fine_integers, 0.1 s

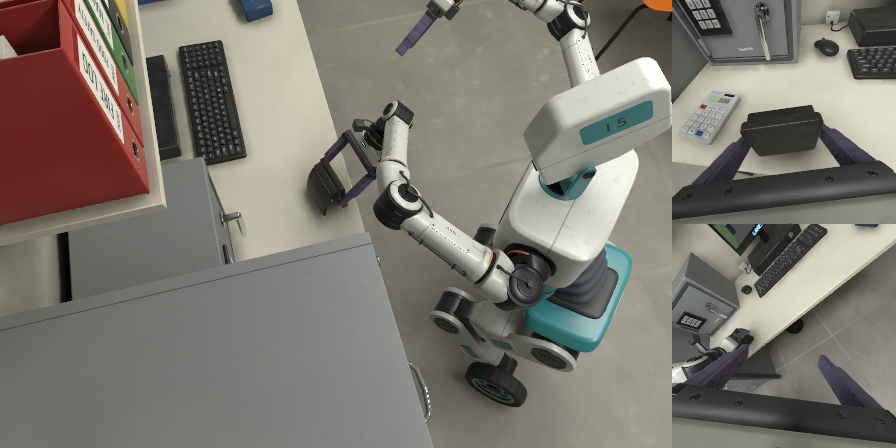R 576 -249 206, 33 62 -71, 15 -78 -61, 128. L 577 142 55, 38 62 -69, 85 -53 0, 115. Camera 125 818 1472, 24 -37 -90, -86 -52 -2
57649,-24869,20556,-24094,-371,-4865,12800,57726,14203,5520,-22555,-12460,-9669,11486

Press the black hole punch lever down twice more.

57627,-24869,20574,-24093,-372,-4869,12800,57700,14191,5647,-22527,-12449,-9707,10510
